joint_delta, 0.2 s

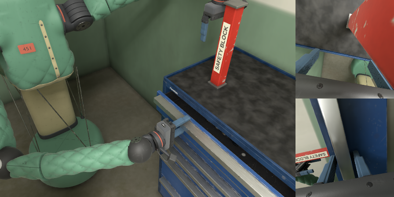R joints 57 7 -59 78 122 -36 23, 835 322 189, 0 100 1, 0 1 -100, 38. L joints 143 69 -127 98 108 -101 25, 691 567 418, 0 0 -100, 0 -100 0, 110. Torso joints 548. Camera 1261 -145 848, -62 43 -66, 57 82 0

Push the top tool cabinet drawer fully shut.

R497474505477507503483500 L499500500499500501499500
